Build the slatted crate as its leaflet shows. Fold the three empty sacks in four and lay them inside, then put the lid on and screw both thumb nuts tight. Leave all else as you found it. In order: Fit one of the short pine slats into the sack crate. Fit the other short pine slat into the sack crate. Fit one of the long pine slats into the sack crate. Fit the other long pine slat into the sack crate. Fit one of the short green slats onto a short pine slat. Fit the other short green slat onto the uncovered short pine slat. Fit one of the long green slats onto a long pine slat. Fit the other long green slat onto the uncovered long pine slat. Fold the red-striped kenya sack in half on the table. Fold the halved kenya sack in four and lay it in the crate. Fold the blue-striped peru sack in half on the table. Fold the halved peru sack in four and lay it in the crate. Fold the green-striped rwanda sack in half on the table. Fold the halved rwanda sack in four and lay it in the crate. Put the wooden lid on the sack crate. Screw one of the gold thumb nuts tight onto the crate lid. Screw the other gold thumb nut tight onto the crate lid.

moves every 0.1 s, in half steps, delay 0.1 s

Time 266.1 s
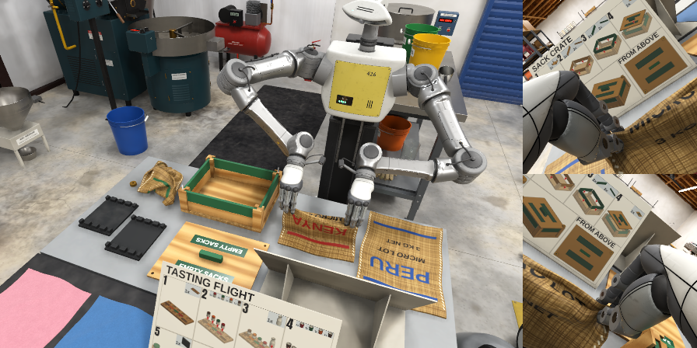C537 R531702468490595469469468410000t517541634i527556636m506556637r489551632e481617550 L579702452489595469530533590000t517461635i526447635m506444638r489448632e681668489

R514538544493500502500t506545474e500538497 L516538545493500502500t507452473
R516540545493500502500t506545474 L516538545493500502500t507452473
R516538545495500504500t506545474 L516538545494500501500t507452473
R514538547495500504500t506545474 L516538545494500501500t507452473
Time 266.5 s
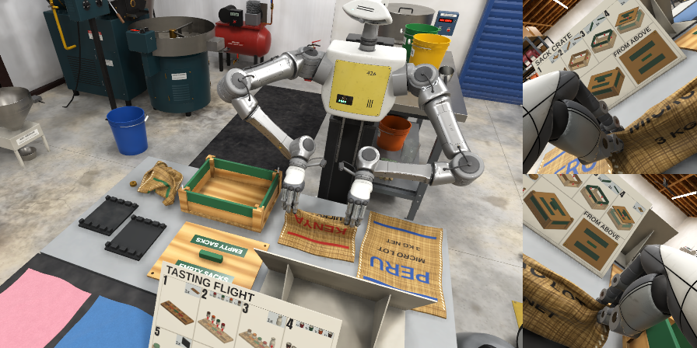C537 R535710477488593465470463412000t517541634i527556636m506556638r489551632e480626550 L583710461488593464530538588000t517461635i526447635m506444638r489448632e685675494

R514534547493500502500t506545474e503542500 L514536547494500501500t507452473e510532520
R516530548t506545474e503538500 L516532548496500502500t507452473e511528519
R518528549497500500500t506544474e503536502 L518528549496500502500t507452473e512526520
R516524551t506544474e503534502 L519524550t507452473e511524521
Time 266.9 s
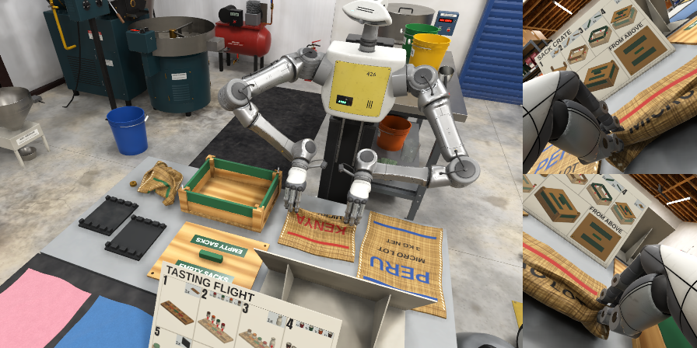C537 R538717486487591461471459414000t517541634i527556636m506556638r489551632e481635551 L586717471487591461529541586000t517461635i526447636m506443638r489448632e687682499

R516522548499500502500t506544474e503532502 L516520548t507452473e510522520
R513516538t506544474e504526501 L513516538t507452473e505518516
R509510525t506544474 L509510525t507452473e504510511
R503504512t506544474 L506506512500500500500t507452473e501504506
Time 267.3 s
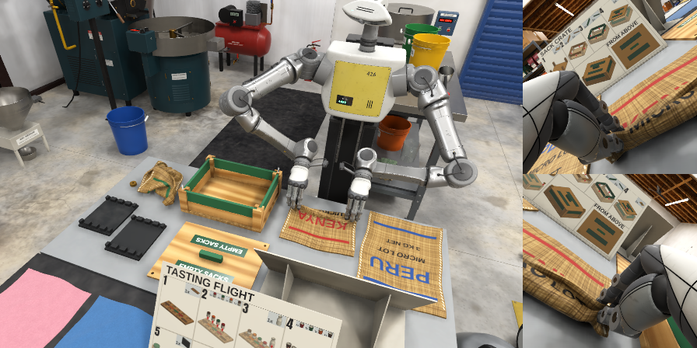C537 R541721495487591460471458414000t517541634i527556636m506556638r489551632e481641551 L589721480486591460529542586000t517461635i526447636m506443638r489448632e689687503

Rt506544474 Lt507452473
R500500503t506544474 Lt507452473
Rt506544474 Lt507453473
Rt506544474i490470484 Lt507453473
Rt504532484i494481491m500490493r499507501 L500498503t504465483i495516492m500510493r499493501
R502496504t499503497i498506499m501511498r499519502 L502496504t499494496i500492500m501487500r499477502
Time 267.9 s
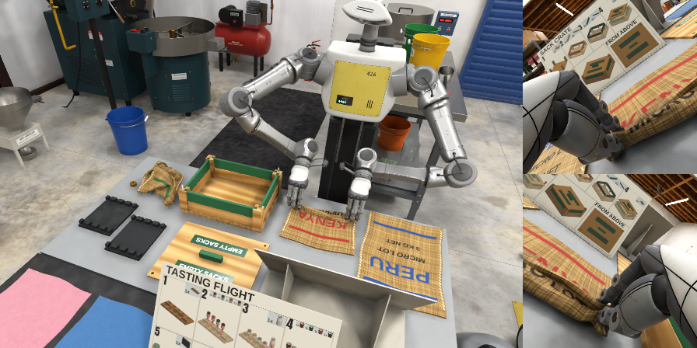C537 R541722496487591460471458414000t517541634i527556636m506556638r489551632e481642552 L589722480486591460529542586000t517461635i526447636m506443638r489448632e690687504

R501496506t496478501i501527501m500522499r500530501 L502496507t497519500i502471501m500478499r500465501
R502496507t495471501i499525499m500527499r500527499 L502496507t496527500i499473500m499475498r500475499
R502496507t495471500i499524497m500523498 L502496507t496527500i498474498m499480497
R504496508t498488500i499509498m500510499r500507498 L502496507t498511499i498490498m500490498r500496498
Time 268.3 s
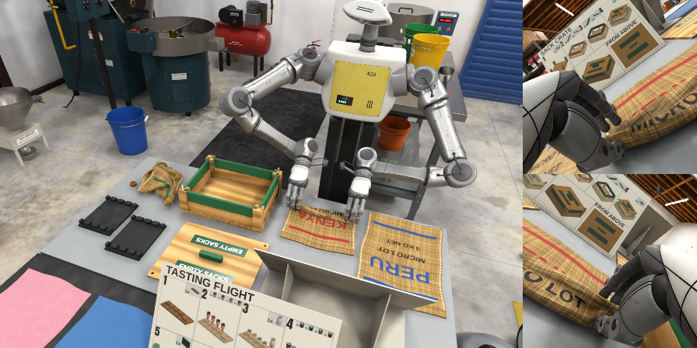C537 R541721497487591460471458414036t514526634i526579637m506577636r488580633e481642552 L589721481486591460529542586035t515474634i527423637m507423637r488417633e690688504

R502496507t500498500i500502500 L502496507t500502500m500497500
R502496507 L502496507i500501501
R502494507i500498500m500499500 L502494507
R502496507t500501500 L504496508
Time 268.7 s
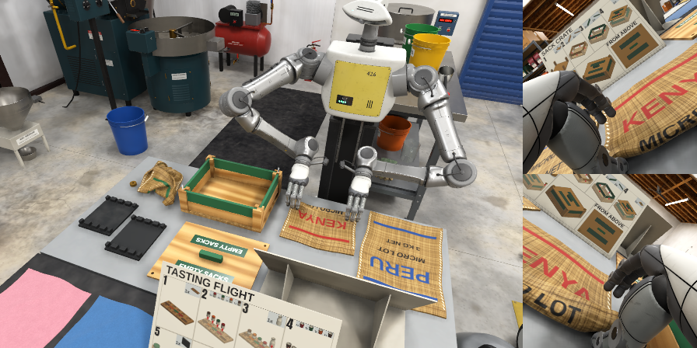C537 R542721498487591460471458414056t513514634i525587636m506587635r488586631e481642552 L590721482486591460529542586056t513485634i525413635m506413635r488413631e690688505

R504496505 L502496507
hold
R502498504 L500498503
R500498503
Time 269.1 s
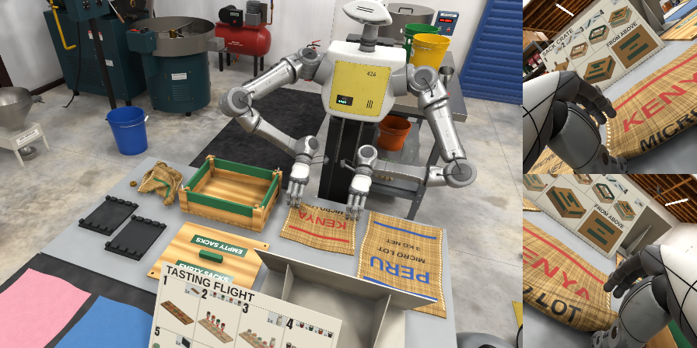C537 R542720499487591460471458414055t513515634i525586635m506587635r488586631e481643552 L590720483486591460529542586055t513485634i525414636m506414635r488413631e690688505

hold
hold
R502488501503496500500 L503488502501504498500
R500476503506490499500 L502476504505508496500
R500458503510482497500e477434513 L502456507511516496500e516458472
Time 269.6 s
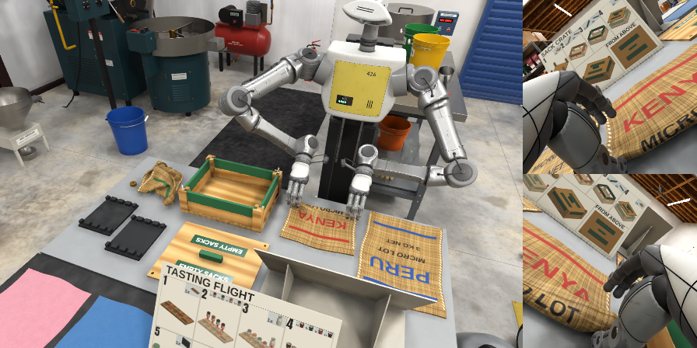C537 R542719499488591461472459413055t513515634i525586635m506586635r488586631e480642552 L590719483486591461531541586055t513485634i525414636m506414635r488413631e690688505

R500446500514476495500e474412520 L502444507514524495500e525440464
R502446491515472497500 L499446504513528493500
R502458484516470499500 L495458504512532491500
R501472473512468501500 L489474501509534492500
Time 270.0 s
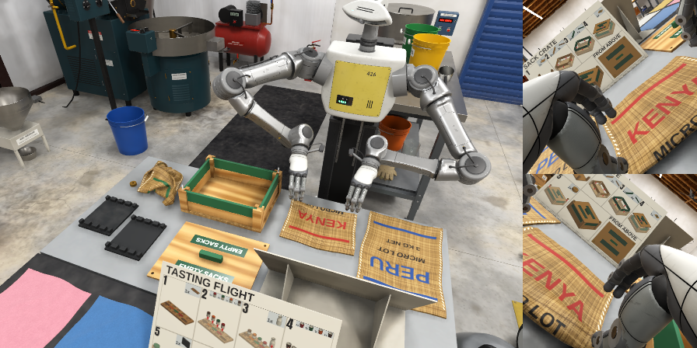C537 R542710498495595469488469406054t513515634i525586635m506586635r488586631e475626556 L590709485485595472547531582055t513485634i525414636m506414635r488413631e695677498

R501484463509466502500 L485484496508534493500
R501490460509464502500e501456506 L484490495506534495500
R501490460509464502500 L482492497505534494500
R502490461509466502500 L482492497506534492500
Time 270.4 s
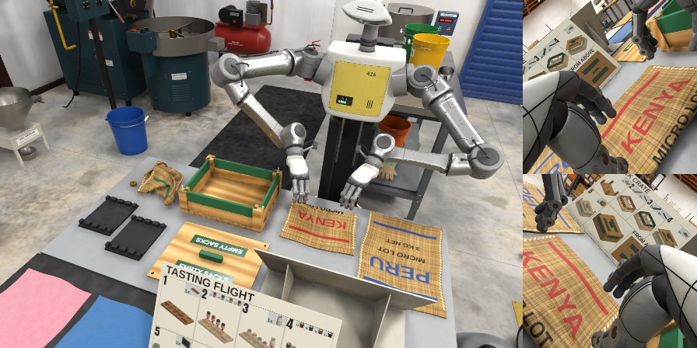C537 R543707490501597476513476404054t513515634i525586635m506586635r488586631e474615559 L586706484485597481568524569055t513485634i525414636m506414635r488413631e699666494

R502490461509466502500 L482492497506534492500e501442476
R503490460509466502500 L482490497505534494500
R503490460509466502500 L482490497505534494500
R505490461509466502500 L482490497508534493500
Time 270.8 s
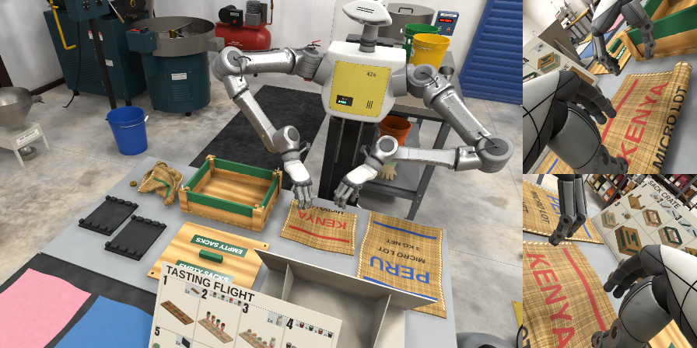C537 R543705482504598483537483409054t513515634i525586635m506586635r488586631e476609558 L582705484487598488584518551055t513485634i525414636m506414635r488413631e699655489

R502490461509466502500 L482492497508536493500
R502492461508466503500 L481492495505536494500
R504492462508466503500 L481492495505534494500
R508494463506466502500 L481494498505534494500
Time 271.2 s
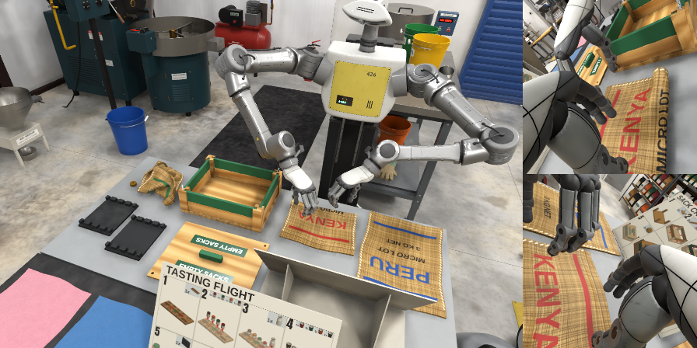C537 R544704474505599491559489420054t513515634i525586635m506586635r488586631e480606553 L578704483490599496596511527055t513485634i525414636m506414635r488413631e696643485

R513498464505466504500 L480498500502534494500
R517504465503464502500 L479504501501534496500e453438482
R517506465503464502500 L479506504501534496500
R517508465502466504500 L479506504499536494500
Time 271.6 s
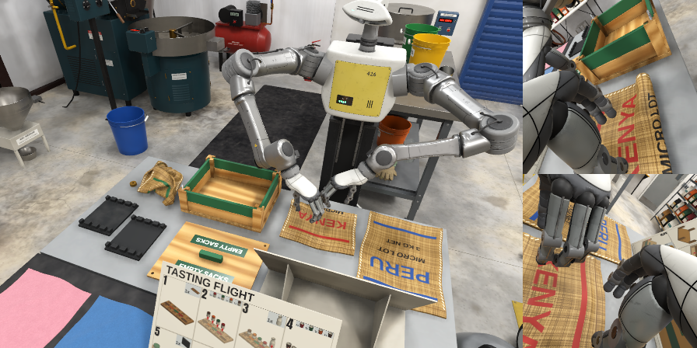C537 R547704466505600496578493438054t513515634i525586635m506586635r488586631e487607546 L574704483493600499600507503055t513485634i525414636m506414635r488413631e688631481

R518508463502466504500e543540457 L479506504499536494500
R519506466502466504500e545542459 L479504501499534494500
R516506469502470504500e548534461 L480504502501530496500
R513502477500476503500 L485502503500522497500
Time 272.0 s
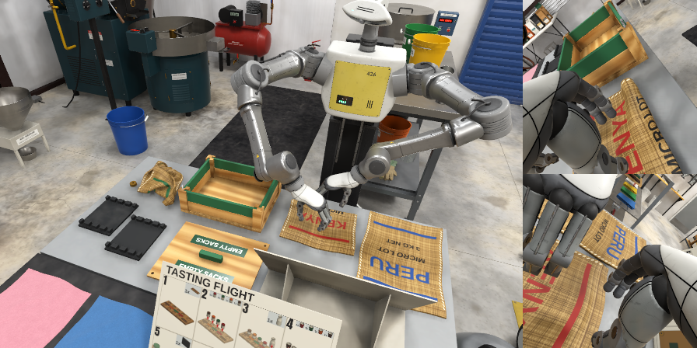C537 R550706458503600499591497459054t513515634i525586635m506586635r488586631e495614537 L570706483497600500597503477055t513485634i525414636m506414635r488413631e675616479

R510500487500484503500 L491502505500516497500e468498498
R506498495 Le486502499
hold
hold
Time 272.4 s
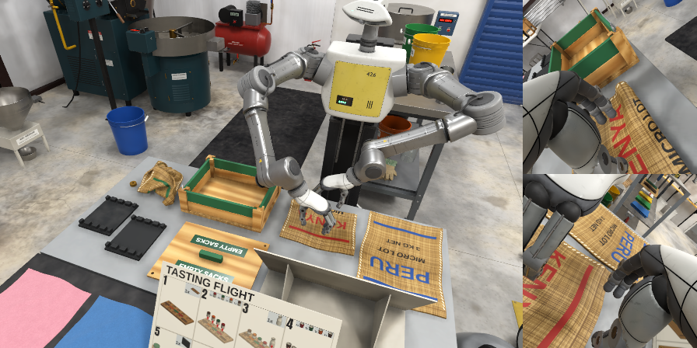C537 R551707455502600500595498468054t513515634i525586635m506586635r488586631e501616533 L568707483498600501595502468055t513485634i525414636m506414635r488413631e668612479

hold
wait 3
L501500506
hold
hold
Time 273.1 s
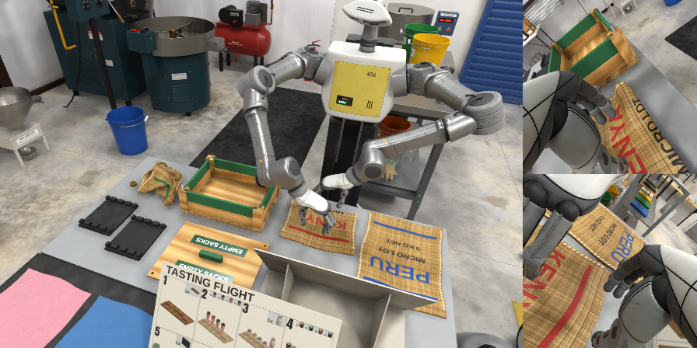C537 R551707455501600499595498468054t513515634i525586635m506586635r488586631e501616533 L568707483499600501595502468055t513485634i525414636m506414635r488413631e668612479

R500498503
hold
R500500503 L499502504
R503506502 L498506506
R506516505 L497514510
R511526506 L493524515
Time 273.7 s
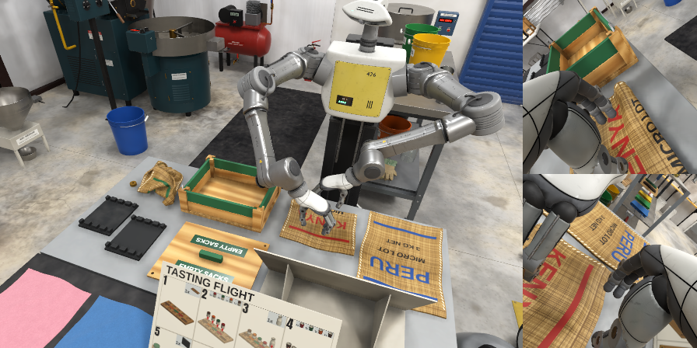C537 R552708455501600499595498468054t513515634i525586635m506586635r488586631e501617533 L568708484499600501595502468055t513485634i525414636m506414635r488413631e667613478

R512532507 L491530518
R512534507 L490534520e474522498
R511532506 L491532518
R508528506 L493528515
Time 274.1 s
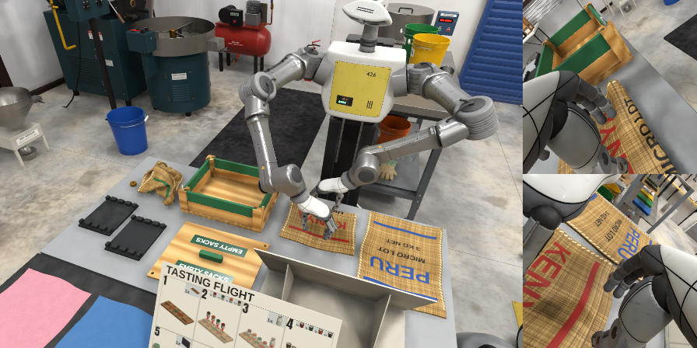C537 R554714456501600500595498468054t513515634i525586635m506586635r488586631e502621532 L566714486499600501595501468055t513485634i525414636m506414635r488413631e664616478

R505524504 L497526510
R503520502 L499524507
R503520502 L501522506
R503520502 L499520504
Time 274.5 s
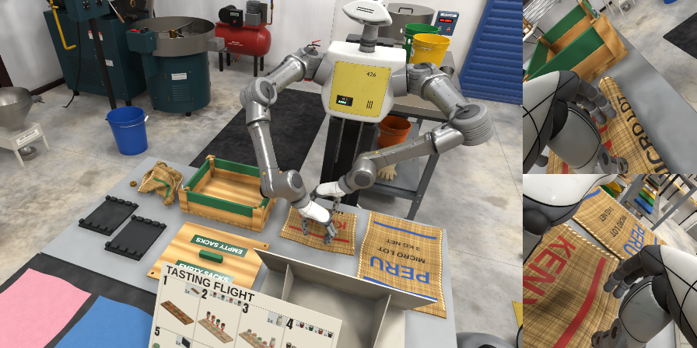C537 R555720456501600500595498468054t513515634i525586635m506586635r488586631e503626531 L565720488499600501595501468055t513485634i525414636m506414635r488413631e662621478

R503518502 L499518504
R500516503 L501518506
R500514503 L502514504
R500508503 L500510503
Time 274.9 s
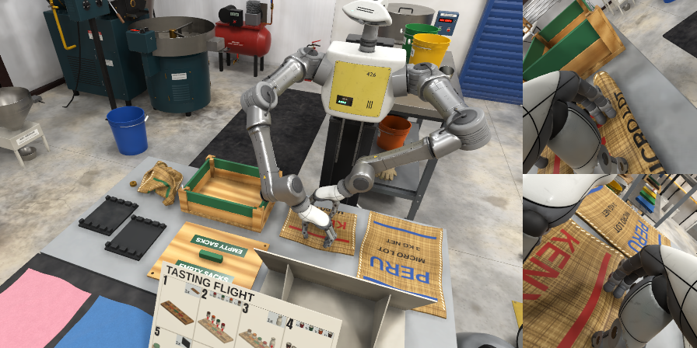C537 R555725456502600500595498468055t513515634i525586635m506586635r488586631e504629531 L564724488499600501595502468055t513485634i525414636m506414635r488413631e662625478

R502504504 L500506503
hold
R502502501 Li500500499
Ri500501500 Lt500499500
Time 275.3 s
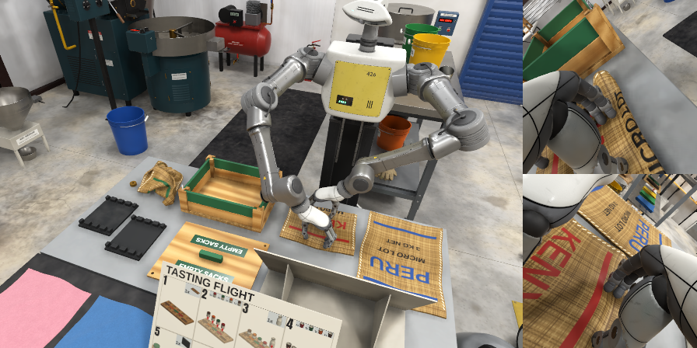C537 R555725456502600499595498468054t513515634i525586635m506586635r488586631e504630531 L564725488498600501595502468055t513485634i525414636m506414635r488413631e661626478

hold
Rt501504500i500497500m500497500r500497500 Lt501496500i500504500m500503500r500503500
Rt501505500i500495500m500495500r500495500 Lt501495500m500505500r500505500
Li500504500
Rt501505500i500495500m500495500r500495500 Lt501495500i500504500m500505500r500505500
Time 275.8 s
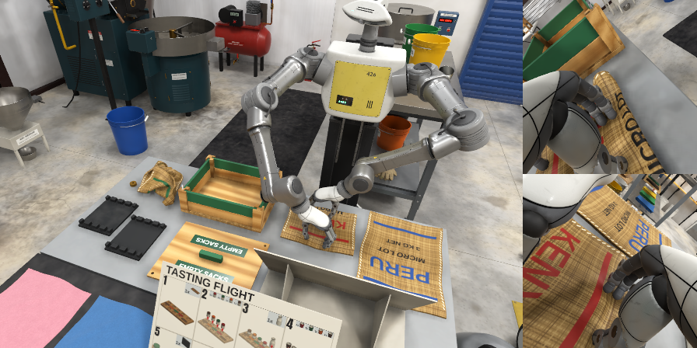C537 R555725456502600499595498468049t513518634i525583635m506583635r488583631e504630531 L564725488498600501595502468050t513483634i525417635m506417635r488416631e661626478

Ri500495500m500495500r500496500 Li500504500m500505500r500505500
Rt501504500m500495500r500496500 Lt501496500i500504500m500505500
Rt501504500i500496500m500495500r500496500 Lt501496500i500504500m500505500r500504500
Rt501504500i500496500m500495500r500496500 Lt501495500i500504500m500505500r500504500
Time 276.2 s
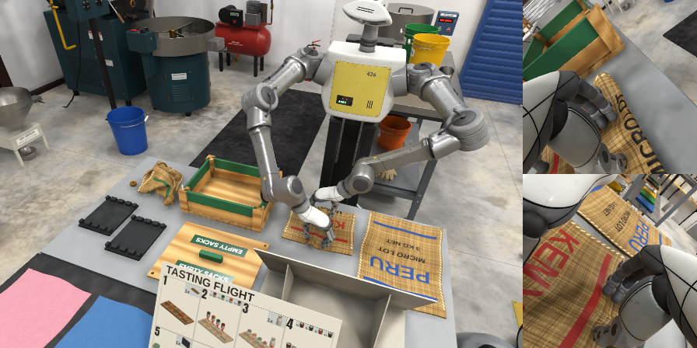C537 R555725456502600499595498468040t514522634i525579635m506577635r488578631e504630531 L564725488498600501595502468042t514480634i525421635m506422635r489422631e661626478

Rt501504500i500496500m500495500r500496500 Lm500505500r500504500
Rt501505500i500495500m500495500r500496500 Lt501495500i500503500m500505500r500504500
Rm500495500r500496500 Lt501495500i500503500m500505500r500504500
Rt501505500i500495500m500495500r500496500 Lt501495500i500503500m500505500r500504500
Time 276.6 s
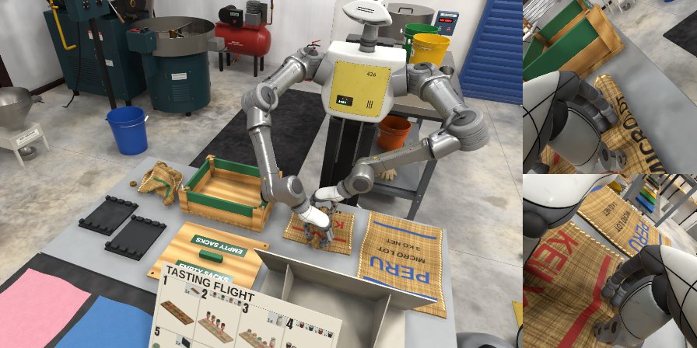C537 R555725456502600499595498468030t515527634i525575635m506571635r488573631e504630531 L564725488498600501595502468034t514476634i525425635m506428635r489427631e661626478

Rt501505500i500495500m500495500r500496500 Lt501495500i500503501m500505500r500504500
Rt501505500i500495500m500495500r500496500 Lt501495500i500503501m500505500r500504500
Rt501505500i500495500m500495500r500496500 Lt501494500i500504500m500505500r500504500
Rt501505500i500495500m500495500r500496500 Lt501494500i500506500m500505500r500504500
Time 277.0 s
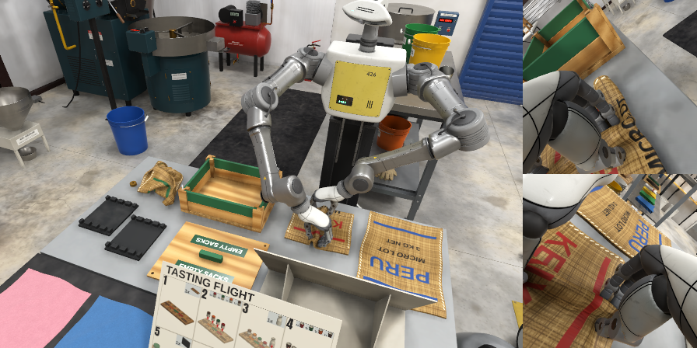C537 R555725456502600499595498468020t515532634i525570635m506565636r488568631e504630531 L564725488498600501595502468025t515472634i525430636m506433636r489432631e661626478

Rt501505500i500495500m500494500r500496500 Lt501494500i500506500m500506500r500504500
Rt501505500i500494500m500494500r500496500 Lt501494500i500505500m500506500r500504500
Rt501505500i500494500m500494500r500496500 Lt501493500i500506500m500506500r500504500
Rt501505500i500494500m500494499r500496500 Lt501492499i500506499m500506499r500504500
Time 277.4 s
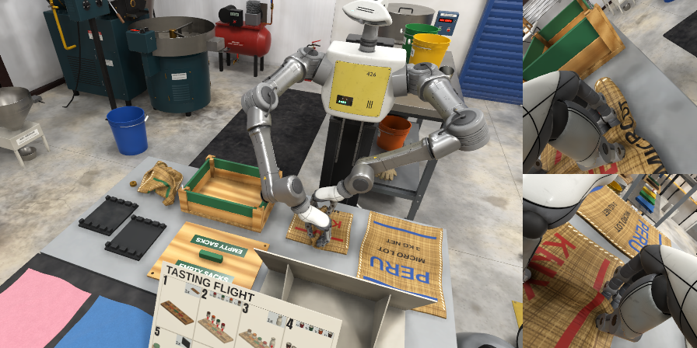C537 R555725456502600499595498468010t516536635i525565636m506559636r489563631e504630531 L564725488498600501595502468016t515469635i525436636m506438636r489437631e661626478

Rt501506500i499493500m500493499r500496500 Lt501497499i500507500m500507499r500504500
Rt500502499i499493499m500493498r500496500 Li500507500m500502499r500505500
Rt501504499m500496499r500495500 Li500508499r500505500
Rt503523492i498487495m499493496r500493500 Li499509498r500505500
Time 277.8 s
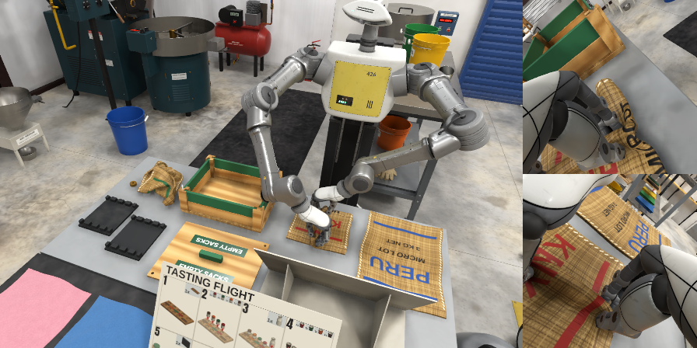C537 R555725456502600499595498468005t516536635i525560637m507555637r489558631e504630531 L564725488498600500595502468014t515470635i526440637m507440636r489442631e661626478

Rt505539482i496479490m499488493 Lt502478494i497512495m500508497r500506500
Rt507550472i494473486m498484491 Lt505461485i495521490m499513494
Rt507549472 Lt507451474i494525485m499516492
Rt507548473i495474486 Lt507453475i495526486
